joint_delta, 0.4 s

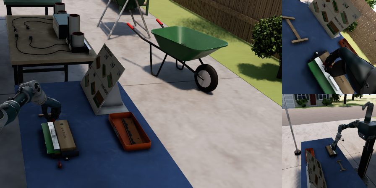R joints 42 58 -66 126 34 -59 44, 453 -106 84, 3 2 -100, 89 45 4, 7, tips 15 34 124, 24 56 126, 6 57 125, -10 43 56, -22 42 51. Torso joints 781. Base. Camera 266 -1697 999, 34 84 -43, 94 -33 8

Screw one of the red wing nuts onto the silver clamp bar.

R492496500495486500511493t502513496i498493498m499493497r500500500l500500500 B500500500
